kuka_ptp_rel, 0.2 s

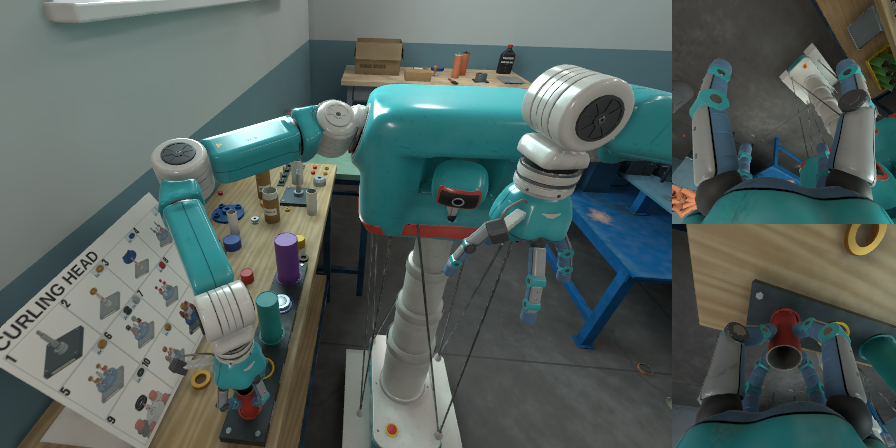R joints 57 72 -71 96 -95 72 65, 449 -397 72, 0 1 -100, -87 49 0, 26, tips 0 -19 122, 21 0 122, 0 20 122, -20 0 122. L joints 106 23 -66 78 -76 100 -10, 416 -21 356, 0 0 -100, 0 -100 0, 126, tips 0 73 123, 73 0 123, 0 -73 123, -73 0 123. Torso joints 528. Base. Camera 768 -230 663, -82 -4 -57, -6 100 2

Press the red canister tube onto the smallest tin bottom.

R: PTP_REL {A1 -0.33, A2 -0.51, A3 -0.16, A4 -0.61, A5 -0.29, A6 -0.40, A7 -0.17}
R: GRIP(11.8)
L: PTP_REL {A1 0.02, A2 -0.11, A3 -0.03, A4 -0.25, A5 -0.02, A6 0.03, A7 -0.14}
